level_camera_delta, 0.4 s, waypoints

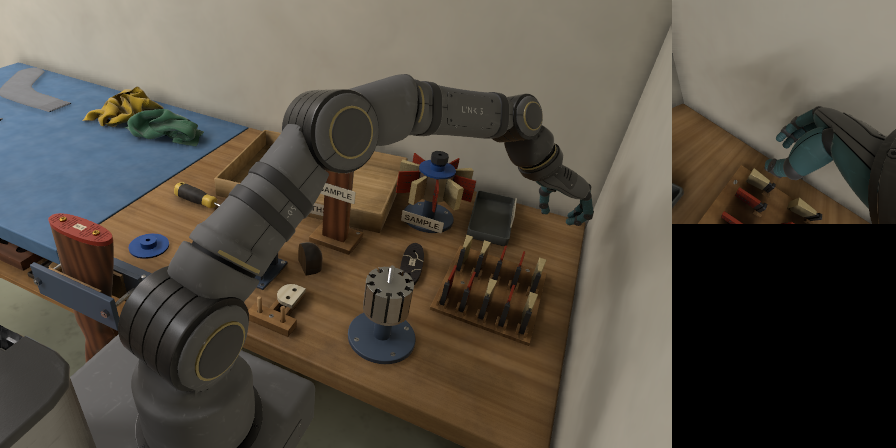R 403 467 719, 15 94 31, 90 0 -43, 28, tips 12 19 105, 18 59 105, 3 59 105. Base. Camera 636, 3 58 81, 100 -6 0

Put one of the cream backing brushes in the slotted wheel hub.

R499587501500500500499t500500499i500501499m500500500 B500500500
